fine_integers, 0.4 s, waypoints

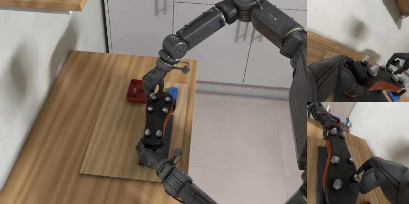R 556 -236 150, -2 -2 -100, 75 66 -3, 15, tips 13 20 105, 13 59 106, 6 36 61, -8 34 55, -18 33 50. L 532 -57 107, -1 -97 -26, -100 1 0, 59, tips 13 -5 105, 17 -77 106, 3 -76 105, -10 -74 102, -23 -73 92. Base. Camera 408 816 1118, 10 -72 -68, -99 -14 0
55559,-23628,15048,-12886,-28595,451,1515,1278,2000,10454,1258,5925,10590,562,3625,6139,-815,3383,5522,-1801,3317,4950,53230,-5714,10693,13947,-14022,10700,5930,1275,-483,10474,1741,-7718,10584,303,-7627,10496,-1037,-7445,10191,-2319,-7265,9245,0,0,0

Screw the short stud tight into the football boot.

55720,-23536,15157,1597,-31409,120,1416,1273,2109,10454,1256,5717,10538,561,3611,6223,-818,3383,5464,-1787,3319,4963,53220,-5781,10690,13939,-14020,10698,4433,1321,-3588,9972,1710,-6164,10597,329,-6634,10354,-974,-6860,10188,-2357,-7374,9160,7,-4,0
